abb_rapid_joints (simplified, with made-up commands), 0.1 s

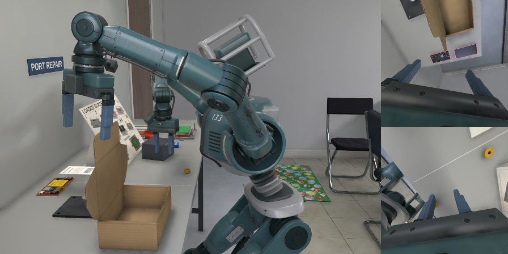R joints 130 39 -107 133 -61 77 25, 283 -116 117, 0 0 -100, 87 -49 0, 45. L joints 145 42 -126 62 -59 105 -120, 492 376 331, 12 -2 -99, -72 69 -10, 110. Torso joints 268. Base. Camera 388 1134 504, -16 -96 -23, -99 17 -1
T_ROB_R: MoveAbsJ [130.3,39.0,-106.9,133.4,-60.6,77.2,25.4], v10, fine, tool0;
T_ROB_R: g_MoveTo 44.6;
T_ROB_L: MoveAbsJ [145.1,42.3,-125.9,62.1,-59.0,105.3,-120.3], v10, fine, tool0;
T_ROB_L: g_MoveTo 110.0;
Set_torso [268.2];
Set_base [0.0,0.0,0.0];

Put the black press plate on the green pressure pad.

T_ROB_R: MoveAbsJ [130.3,39.1,-106.9,133.4,-60.6,77.2,25.4], v100, fine, tool0;
T_ROB_L: MoveAbsJ [145.1,42.3,-125.9,62.1,-59.0,105.3,-120.2], v100, fine, tool0;
Set_base [4.2,16.0,0.0];
